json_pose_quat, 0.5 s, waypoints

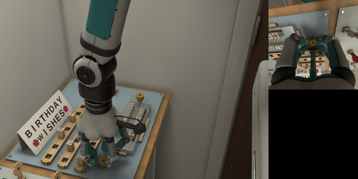R 472 -37 37, 0 0 -100, 85 52 0, 35, tips 0 -26 146, 25 -8 147, 16 21 146, -15 20 146, -25 -8 147. Base. Camera 234 445 597, 25 -78 -57, -95 -31 0
{"arm": {"position": [0.472, -0.037, 0.037], "rotation": [0.000, -0.490, -0.872, 0.001], "gripper": 0.035, "thumb": [0.000, -0.026, 0.146], "index": [0.025, -0.008, 0.147], "middle": [0.016, 0.021, 0.146], "ring": [-0.015, 0.020, 0.146], "little": [-0.025, -0.008, 0.147]}, "base": [0.000, 0.000, 0.000]}

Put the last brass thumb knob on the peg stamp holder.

{"arm": {"position": [0.472, -0.037, 0.020], "rotation": [0.000, -0.487, -0.873, 0.001], "gripper": 0.036, "index": [0.024, -0.008, 0.147], "ring": [-0.016, 0.020, 0.147], "little": [-0.025, -0.008, 0.146]}, "base": [0.000, 0.000, 0.001]}
